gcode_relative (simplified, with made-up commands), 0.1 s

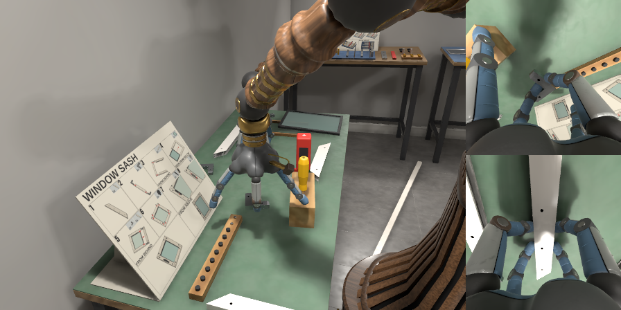R 681 84 17, 0 -2 -100, -90 44 -1, 51, tips 0 -36 177, 35 3 178, 3 35 177, -34 -2 177. L 458 496 100, -1 1 -100, -48 88 1, 13, tips 0 15 178, 127 0 172, 0 -17 178, -118 0 176. Base. Camera 83 1179 653, 48 -75 -46, -85 -52 -6

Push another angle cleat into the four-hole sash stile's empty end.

T1 G91 G1 X0.0 Y0.0 Z0.0 A0.0 B0.0 C0.0 S36.0
T2 G91 G1 X17.5 Y-19.9 Z2.4 A0.1 B-0.3 C-9.1 S0.2
